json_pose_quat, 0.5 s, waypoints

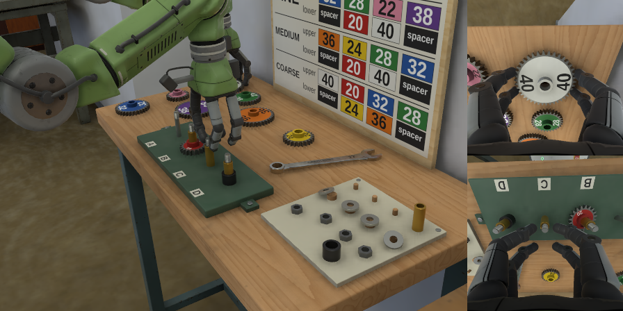R 435 -111 68, 1 0 -100, 0 100 0, 24, tips 19 -20 147, 18 20 146, -18 20 146, -18 -20 146. L 642 269 14, 0 0 -100, 100 -3 0, 91, tips 18 54 147, 18 -53 146, -18 -53 146, -18 53 146. Base. Camera 92 -864 466, 39 79 -47, 88 -47 -7
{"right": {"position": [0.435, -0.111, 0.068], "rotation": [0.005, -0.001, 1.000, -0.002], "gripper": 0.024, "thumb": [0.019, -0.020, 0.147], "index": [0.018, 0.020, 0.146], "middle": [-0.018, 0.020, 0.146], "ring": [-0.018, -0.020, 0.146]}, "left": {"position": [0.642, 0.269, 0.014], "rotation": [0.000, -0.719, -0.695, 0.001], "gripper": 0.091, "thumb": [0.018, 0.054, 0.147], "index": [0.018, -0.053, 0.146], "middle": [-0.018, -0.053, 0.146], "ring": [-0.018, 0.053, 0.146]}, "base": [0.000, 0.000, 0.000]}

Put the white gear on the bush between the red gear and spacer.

{"right": {"position": [0.438, -0.116, 0.083], "rotation": [0.000, -0.002, 1.000, 0.000], "gripper": 0.026, "thumb": [0.019, -0.021, 0.147], "index": [0.018, 0.021, 0.146], "middle": [-0.018, 0.021, 0.146], "ring": [-0.018, -0.020, 0.147]}, "left": {"position": [0.641, 0.269, 0.014], "rotation": [0.002, -0.717, -0.697, -0.001], "gripper": 0.075, "thumb": [0.019, 0.034, 0.147], "index": [0.018, -0.019, 0.143], "middle": [-0.018, -0.020, 0.144], "ring": [-0.018, 0.016, 0.142]}, "base": [0.001, 0.000, 0.000]}
